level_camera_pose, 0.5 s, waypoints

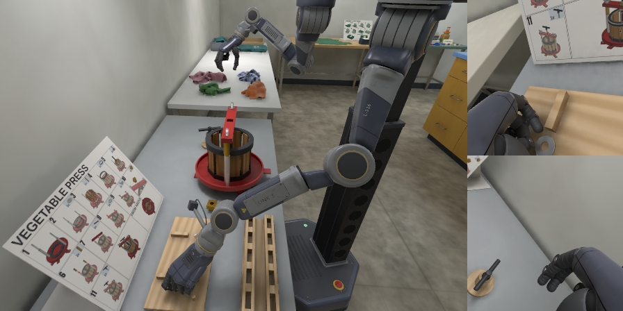R -21 303 1197, 0 100 0, -95 0 -31, 46, tips 15 16 124, 24 77 125, 7 77 125, -10 40 66, -22 39 60. L -124 659 379, -8 99 10, 75 0 66, 20, tips 17 -22 106, 17 -71 108, 6 -44 74, -10 -40 66, -21 -39 59. Base. Camera 666, 1 55 83, 100 -1 0
R495576549500600500405500469046t500500500i500500500m500500500r500500500l500500500 L469665345492599510575500566020t500500500i500500500m500500500r500500500l500500500 B500500500

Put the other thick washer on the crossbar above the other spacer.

Rt500499500 L469665345492599510575500566011t501495500i501510500
